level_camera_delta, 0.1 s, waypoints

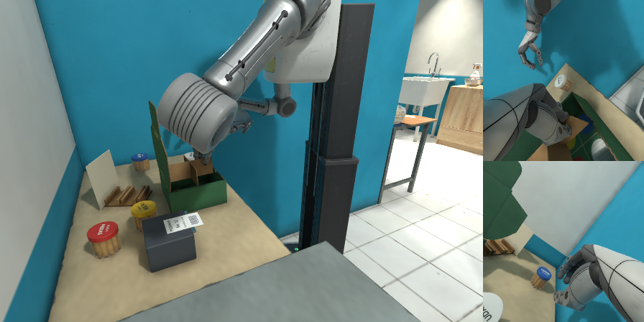R -287 294 1128, -44 88 -15, -84 -47 -29, 22, tips 15 31 134, 25 70 135, 7 70 135, -11 70 131. L -138 339 835, -22 97 -11, 40 -1 -91, 0, tips 17 -40 134, 25 -54 135, 6 -55 133, -11 -54 131. Base. Camera 467, -1 38 92, 100 2 0

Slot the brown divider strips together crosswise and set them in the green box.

R501500499500501501501t500499500i500501500m500500500r500499500 L500545499500500500500t496485495i500503499m500503498r500501500 B500500499
